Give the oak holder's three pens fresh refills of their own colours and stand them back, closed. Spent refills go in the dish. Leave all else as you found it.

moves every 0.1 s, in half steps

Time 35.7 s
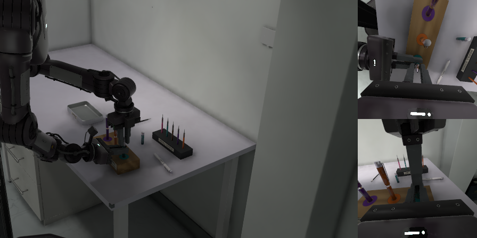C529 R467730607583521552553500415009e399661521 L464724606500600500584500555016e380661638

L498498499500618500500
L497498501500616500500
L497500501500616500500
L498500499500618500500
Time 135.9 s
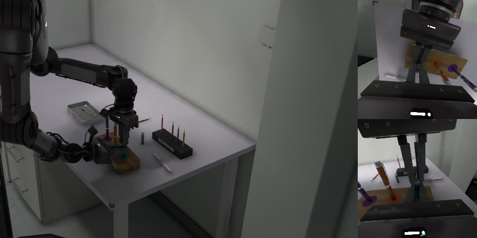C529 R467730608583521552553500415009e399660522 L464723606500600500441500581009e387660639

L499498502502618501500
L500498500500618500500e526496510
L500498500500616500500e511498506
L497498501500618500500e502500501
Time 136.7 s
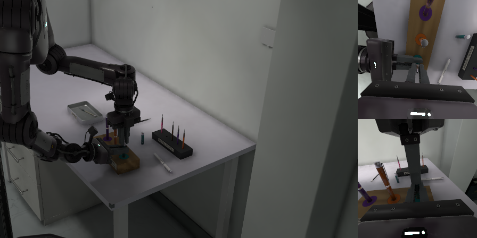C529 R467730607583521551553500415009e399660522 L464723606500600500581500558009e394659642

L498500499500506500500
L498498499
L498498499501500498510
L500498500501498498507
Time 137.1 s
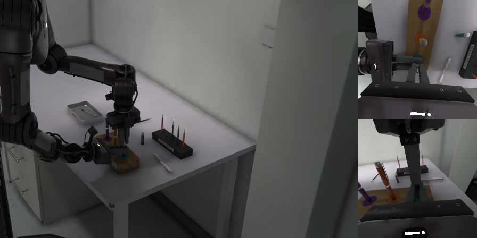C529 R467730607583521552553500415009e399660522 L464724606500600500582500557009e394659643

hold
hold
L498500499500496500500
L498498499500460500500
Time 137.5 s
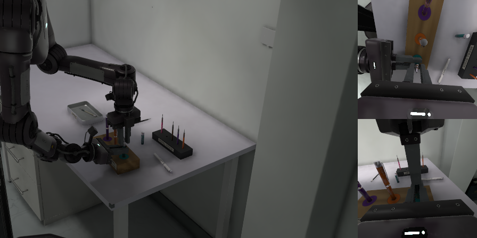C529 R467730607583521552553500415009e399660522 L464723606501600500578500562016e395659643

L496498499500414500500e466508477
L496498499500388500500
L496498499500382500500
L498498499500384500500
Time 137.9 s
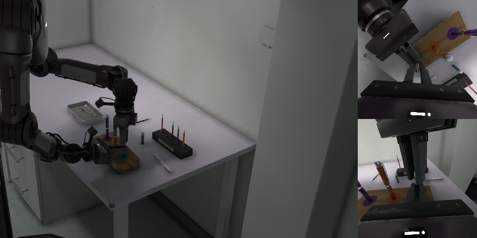C529 R467730607583521552553500415009e399661522 L464723606500600500507500600016e387661639

L499498502501384498500
L500500500501384498500
L498500499500384500500
L498498499500382500500
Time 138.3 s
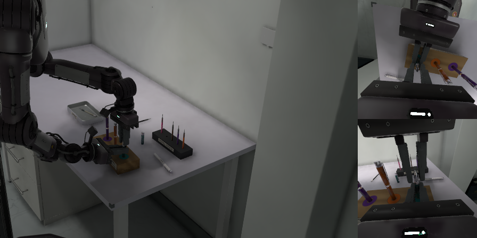C529 R467730607583521552553500415009e399661522 L464723606500600500427500568016e382661638

L498498499501382498500
L497500501501384498500
L498500499500384500500
L498498499500384500500
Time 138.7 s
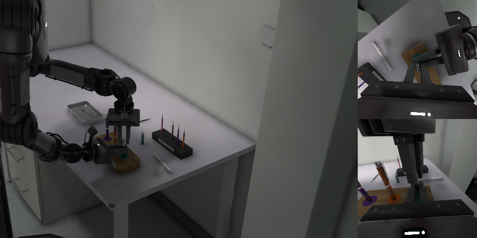C529 R467730607583521552553500415009e399661522 L464723606500600500401500486016e380661638

L498498499500384500500
L498498499500382500500
L498500499500382500500
L500500500500384500500
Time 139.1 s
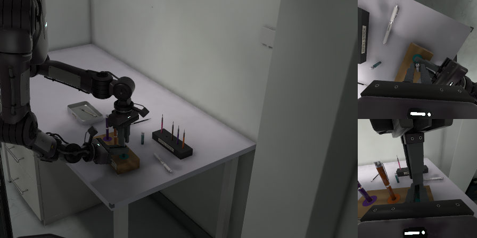C529 R467730607583521552553500415009e399661522 L464723606500600500449500414016e380661637

L500498500500384500500
L498498499500382500500e519498484
L497500501502382501500
L498498499500384500500
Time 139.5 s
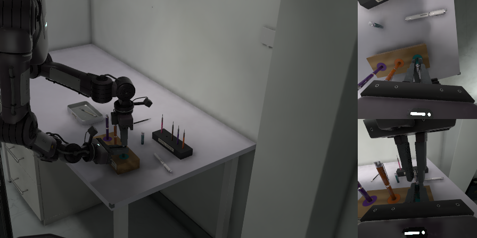C529 R467730607583521552553500415009e399661522 L464723606500600500535500406016e383661634

L498498499500384500500
L498498499500382500500
L497500501502384501500
L497500501500384500500e513496482
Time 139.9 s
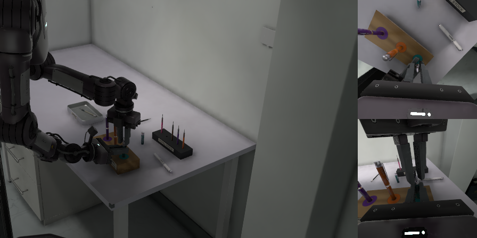C529 R467730607583521552553500415009e399661522 L464723606500600500595500468016e387660628

L500498500500384500500e504498495
L497498501500382500500e501498503
L497500501500386500484e500498500
L497500501500422500500
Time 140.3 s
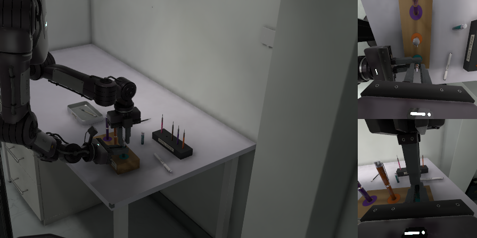C529 R467730607583521552553500415009e399660522 L464723606500600500587500550016e387660628

L498498499500470500500
hold
L498498499500500500500
hold
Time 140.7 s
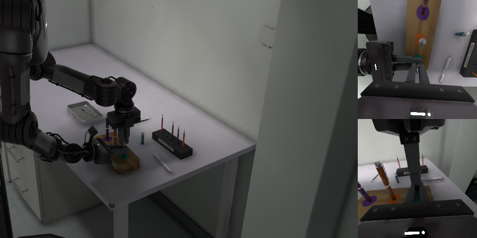C529 R467730607583521552553500415009e399660522 L464723606500600500583500555008e387660627

L499498502500504500500
L500500500500540500500
L500500500501586498500
L497498501501612498500
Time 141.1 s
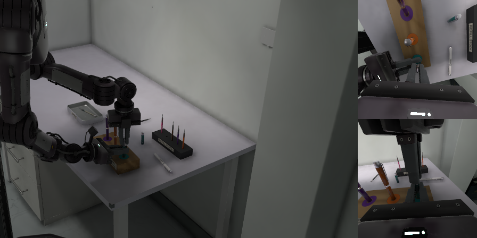C529 R467730607583521552553500415009e399660522 L464723606500600500599500515008e386660630

L497498501500618500500
L498500499500618500500
L498500499500616500500
L498498499500616500500
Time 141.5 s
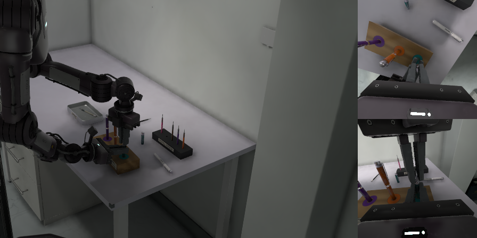C529 R467730607583521552553500415009e399660522 L464723606500600500574500432008e382661635

L498498499500616500500
L497498501500616500500
L497500501500616500500
L497500501500618500500
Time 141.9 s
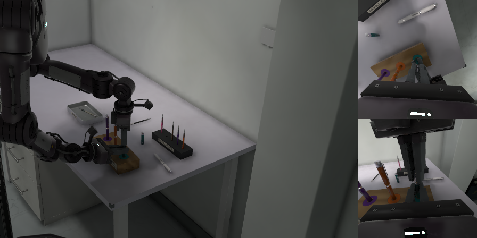C529 R467730607583521552553500415009e399660522 L464723606500600500494500400008e380661637

L497500501500618500500
L497498501500616500500
L497498501502616501500
L497500501502616501500
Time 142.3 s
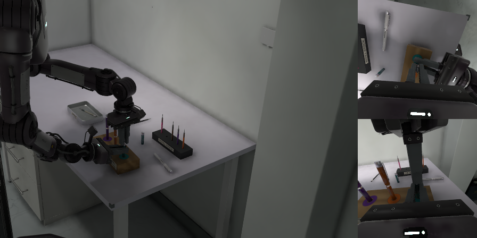C529 R467730607583521552553500415009e399660522 L464723606500600500418500443008e380661638

L499500502500616500500
L499500502500616500500
L499498502503616499500
L499498502501618498500
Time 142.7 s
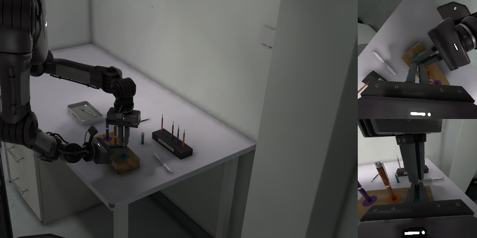C529 R467730608583521552553500415009e399660522 L464723606500600500404500527008e383661639

L499500502500618500500
L499500502502616501500
L499498502503616499500
L499498502500618500500
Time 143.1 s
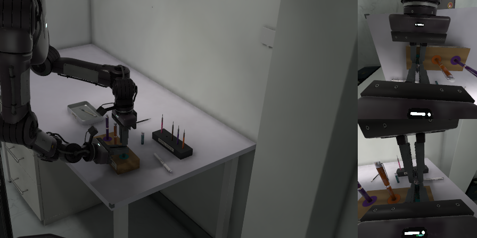C529 R467730608583521552553500415009e399660522 L464723606500600500461500592008e389660640

L499500502500618500500e527496508
L500500500501616498500e512498507
L498498499501616498500e506500502
L498498499502618501500e506500500
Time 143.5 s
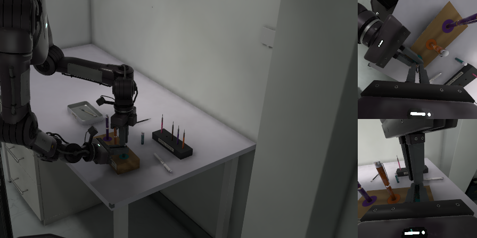C529 R467730607583521551553500415009e399661522 L464723606500600500547500588008e392660641

L500500500502614501500e511496504
L500500500500578500500
hold
L499500502500506500500
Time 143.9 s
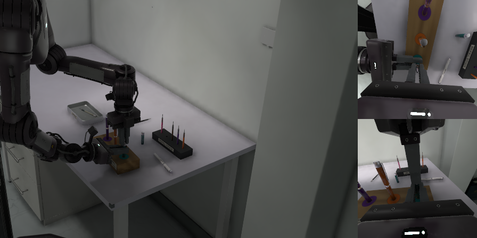C529 R467730607583521551553500415009e399660522 L464723606500600500581500558008e394659642

hold
L498498499
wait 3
L498498499500500500517
hold
hold
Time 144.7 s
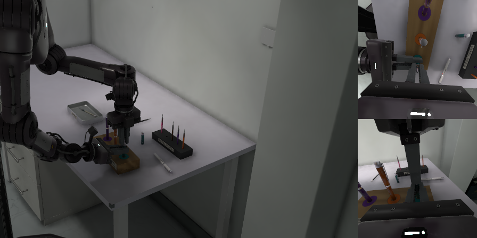C529 R467730607583521552553500415009e399660522 L464723606500600500582500558008e394659642

hold
hold
hold
L498500499
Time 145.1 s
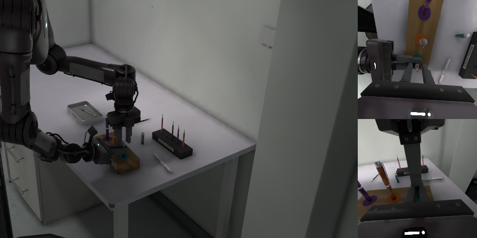C529 R467730607583521552553500415009e399660522 L464723606500600500582500558025e394659642

L498496499500494500500
L497488501501486498500e482504480
L500474500501474498500e471506463
L499462502503458499500
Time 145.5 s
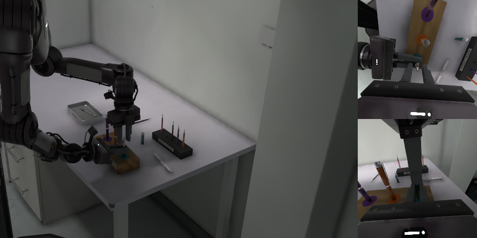C529 R467730607583521552553500415009e399661522 L464721606500600500575500567025e391660637

L504456508506446496500
L511456521513438494500
L522464538518430492500
L531474554521426489500
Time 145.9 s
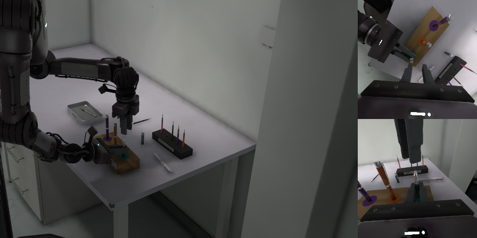C529 R467730607583521552553500415009e399660522 L467712611502600509536491593025e388660633

L537484567519426488500
L537494572514424486500
L536504569507422481500
L532512568503422480500
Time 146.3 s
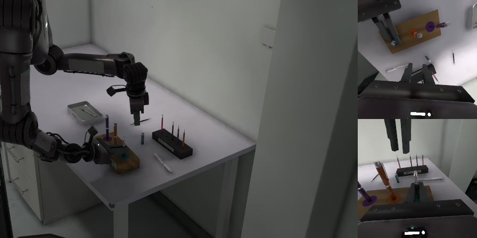C529 R467730607583521552553500415009e399660522 L475711626503598521478480595025e393660643

L525520565499420480500
L519528558497418480500
L512538554492420482500
L506548547486426486500
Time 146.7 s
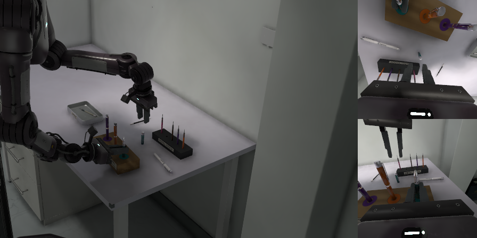C529 R467730607583521552553500415009e399660522 L480717639504598521424489564025e393659651

L497558535480434490500
L493560523476444495500
L491554512477460500500
L493538502480476501500
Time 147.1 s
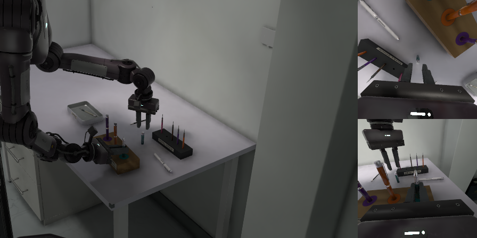C529 R467730607583521552553500415009e399660522 L480730645501600505404499528025e391659646

L494522498489490500500
L496506499496498500500
L498500499500500500500
hold
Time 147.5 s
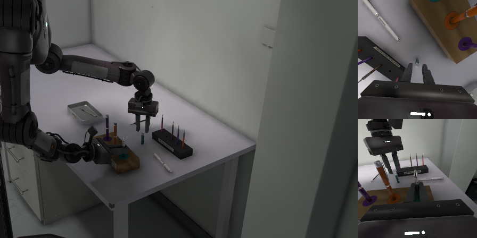C529 R467730607583521552553500415009e399660522 L479733645500600500403500523025e392660644

hold
L499500497
L499506497
L498516499
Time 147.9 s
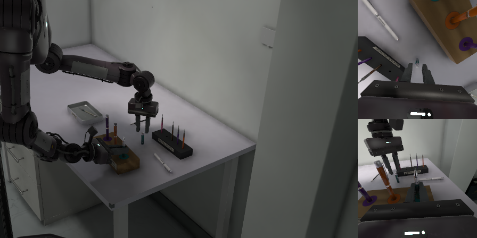C529 R467730607583521552553500415009e399660522 L479734645500600500403500523025e392660645

L498528499
L498534499
L498536499
L498530499
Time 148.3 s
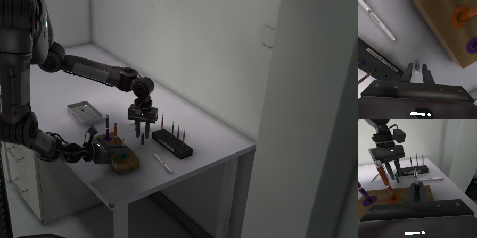C529 R467730607583521552553500415009e399660522 L479741645500600500403500523025e394659647

L498520499500500500475
L498510499
hold
hold
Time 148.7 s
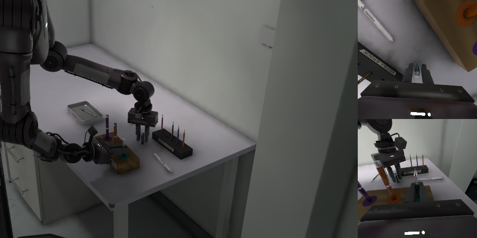C529 R467730607583521552553500415009e399660522 L479744645500600500403500523014e395659647

hold
hold
hold
L499492497
L499484497
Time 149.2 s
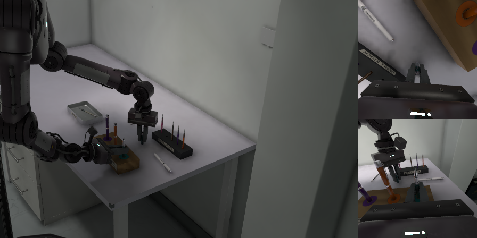C529 R467730607583521552553500415009e399660522 L479744645500600500403500523011e395659647

L495464490501498498500
L493442478501494496500
L488426463501492496500
L480414450503488499500
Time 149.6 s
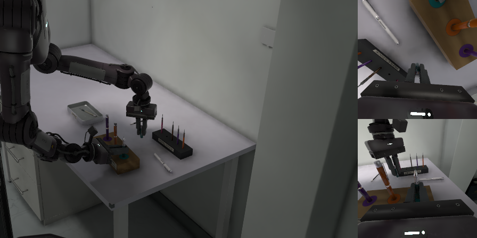C529 R467730607583521552553500415009e399660522 L478732641502600501402502519011e389660644

L475412435503484499500
L472416426503482499500
L469426418502482501500
L467434413499480502500
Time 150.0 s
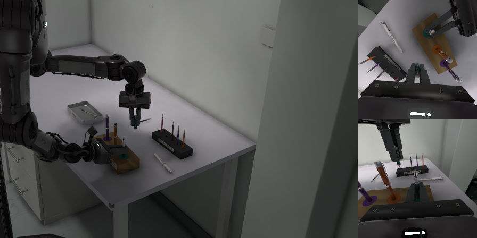C529 R467730607583521552553500415009e399660522 L472714625503600503400503507011e382661639

L464454414499478502500
L466476421497478503500
L472496438497484503500
L479508458497490503500
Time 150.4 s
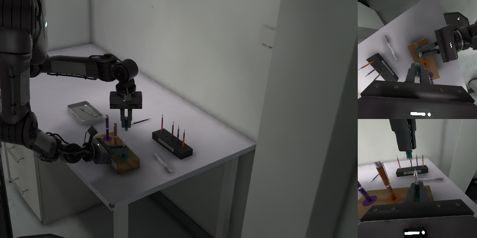C529 R467730607583521552553500415009e399660522 L465708608501600502400501491011e380661637

L489512479497494501500
hold
L498500499
hold
hold
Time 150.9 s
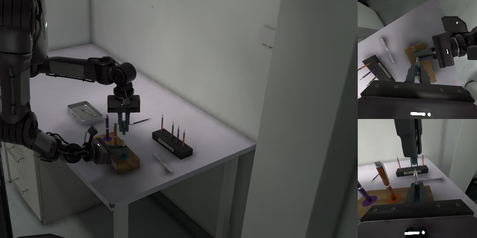C529 R467730607583521552553500415009e399660522 L464710606500600501401500489011e379661636

L498502499
L498508499
L497516501499500502500
L499526502
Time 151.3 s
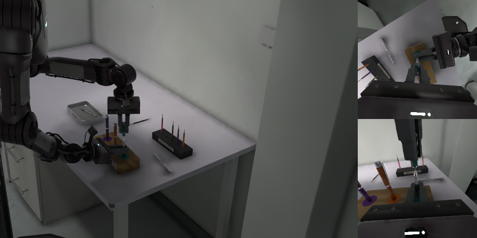C529 R467730607583521552553500415009e399660522 L464712606500600500401500489011e379661636

L500530500
L498532499
L496528500
L497522501
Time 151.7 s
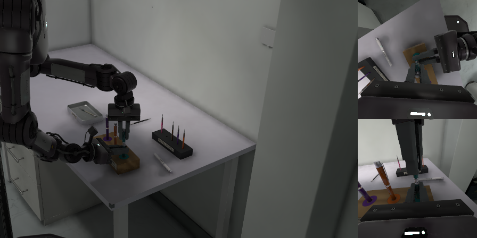C529 R467730607583521552553500415009e399660522 L464718606500600500401500489011e380661638

L498518499
L498516499
L498512499
L498514499
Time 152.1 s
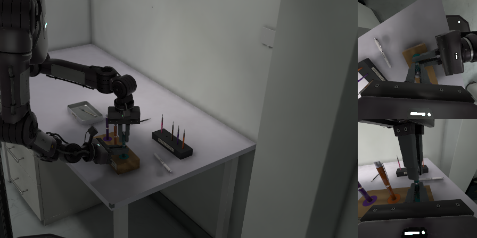C529 R467730607583521552553500415009e399660522 L464721606500600500401500489011e380661638

hold
hold
L497508501
L497496501
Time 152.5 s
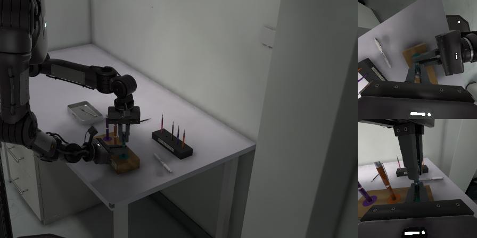C529 R467730607583521552553500415009e399660522 L464721606500600500401500489011e381661638

L497492501
hold
hold
R497502497500500500521 L496494499500500500517
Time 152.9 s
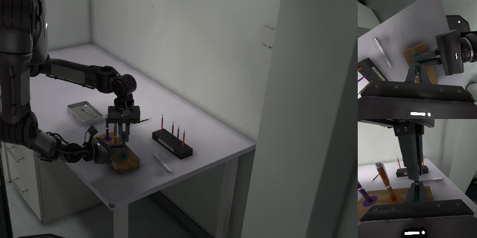C529 R467730608583521552553500415009e399661522 L464720606500600500401500489011e380661638

R499502497
hold
hold
hold
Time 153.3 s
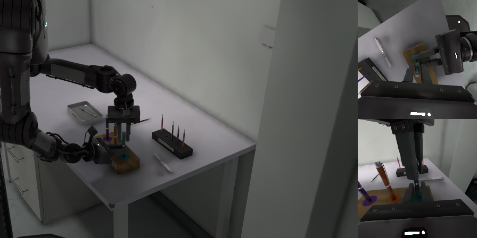C529 R467730607583521552553500415026e399660522 L464720606500600500401500489025e380661638

hold
hold
R494498498 L498494499
R488496493 L498482499
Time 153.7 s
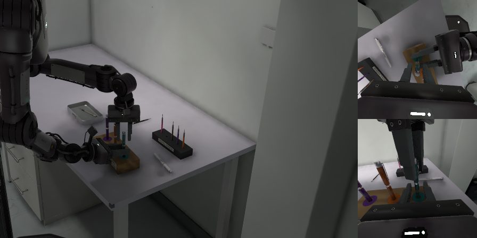C529 R466730607583521552553500415030e399660521 L464719606500600500401500489028e380661638

R473494486 L497464501501496498500
R460490481500498500500 L494448504501492498500
R444486483499494497500 L487442517500482496500e482500508
R431484491499488497500 L479446533500468496500
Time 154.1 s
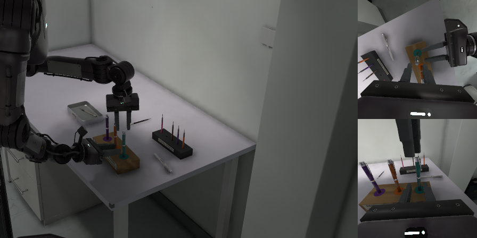C529 R457728604581521554556499417030e396659516 L462708608502600500402502478028e377661638

R427486507500482500500 L467464548501460498500
R432488522500478500500 L464484555500454500500
R449494528500482500500 L469500548499460502500
R470498523502488501500 L478508535499472504500
